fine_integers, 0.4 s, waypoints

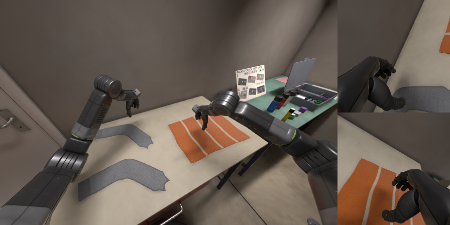R 529 -179 291, 1 0 -100, 99 15 1, 64, tips 15 7 124, 21 86 126, 4 87 125, -12 86 122, -28 93 108. L 588 185 332, 1 3 -100, -98 22 -1, 64, tips 15 -7 124, 21 -86 126, 4 -86 125, -12 -86 122, -28 -93 107. Base. Camera 96 -2 713, 78 -1 -63, -2 -100 0
52871,-17940,29073,20440,23839,110,6416,1511,720,12432,2097,8618,12554,402,8654,12533,-1246,8648,12168,-2750,9344,10750,58831,18549,33228,-19437,24268,259,6408,1527,-722,12434,2098,-8618,12554,406,-8642,12532,-1246,-8631,12159,-2783,-9347,10750,0,0,0

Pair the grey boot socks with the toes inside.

52824,-10412,27162,18312,25468,157,3583,1509,2368,12334,2096,7351,12453,404,7580,12439,-1246,7372,12173,-2756,7582,10882,58811,23963,30340,-16237,26146,189,4115,1524,-1769,12435,2097,-7650,12553,407,-7768,12538,-1246,-7362,12165,-2714,-7487,10881,-2,-6,0
